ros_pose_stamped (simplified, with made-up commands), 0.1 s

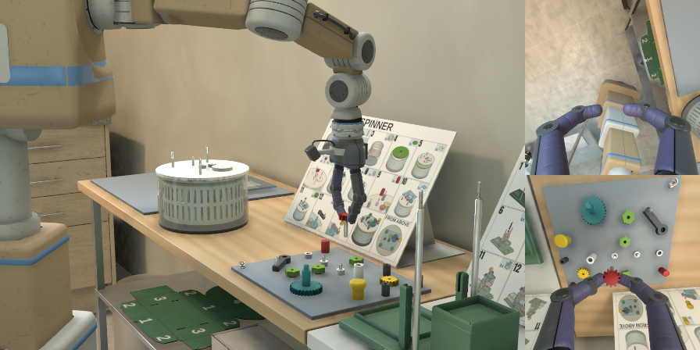R 66 -664 129, 0 0 -100, 84 54 0, 17, tips 0 -18 146, 0 15 146. L 480 176 252, -2 1 -100, 32 -95 -2, 26, tips 0 22 130, 0 -21 130. Base. Camera -1344 -744 500, 96 17 -21, 17 -99 -1
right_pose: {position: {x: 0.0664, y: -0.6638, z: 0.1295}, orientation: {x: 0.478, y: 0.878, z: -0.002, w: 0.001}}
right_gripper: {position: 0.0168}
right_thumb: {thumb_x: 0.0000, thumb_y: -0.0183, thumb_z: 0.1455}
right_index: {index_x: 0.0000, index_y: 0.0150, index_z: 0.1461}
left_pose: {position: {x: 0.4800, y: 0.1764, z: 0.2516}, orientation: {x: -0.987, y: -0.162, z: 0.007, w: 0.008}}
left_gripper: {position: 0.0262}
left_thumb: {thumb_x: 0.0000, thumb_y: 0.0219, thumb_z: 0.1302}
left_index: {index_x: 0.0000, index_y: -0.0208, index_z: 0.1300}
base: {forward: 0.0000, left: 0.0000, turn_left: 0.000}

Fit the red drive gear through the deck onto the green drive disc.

right_pose: {position: {x: 0.1270, y: -0.6254, z: 0.1427}, orientation: {x: 0.306, y: 0.952, z: -0.001, w: 0.001}}
right_gripper: {position: 0.0022}
right_thumb: {thumb_x: 0.0000, thumb_y: -0.0067, thumb_z: 0.1410}
right_index: {index_x: 0.0000, index_y: -0.0028, index_z: 0.1390}
left_pose: {position: {x: 0.4805, y: 0.1763, z: 0.2515}, orientation: {x: -0.987, y: -0.162, z: 0.007, w: 0.008}}
left_gripper: {position: 0.0270}
left_thumb: {thumb_x: 0.0000, thumb_y: 0.0225, thumb_z: 0.1296}
left_index: {index_x: 0.0000, index_y: -0.0211, index_z: 0.1302}
